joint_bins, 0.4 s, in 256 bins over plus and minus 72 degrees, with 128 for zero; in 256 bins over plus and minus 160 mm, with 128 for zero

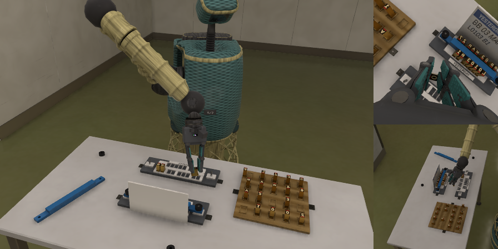R joints 147 28 37 127 94 43 79, 661 -98 990, 43 5 -90, 10 -99 -1, 18. Torso joints 544. Base. Camera 1622 -180 1703, -87 4 -49, 3 100 2

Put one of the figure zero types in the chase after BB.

127 155 129 134 140 126 54 0 128 128 128 128
